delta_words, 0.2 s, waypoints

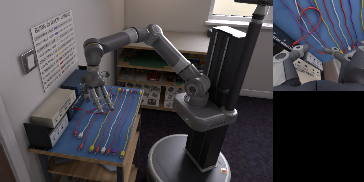R -207 647 924, -6 99 -15, 67 -7 -74, 41, tips 0 -41 167, 30 125 156, 0 23 160, -30 125 157. Base. Camera 756, 1 52 85, 100 -3 0

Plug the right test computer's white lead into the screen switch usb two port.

R left 8 down 8 near 34 tipaway 1 ccw 7 tipright 2 close 13t500510491i500501500m500495500r500501500 B500500500
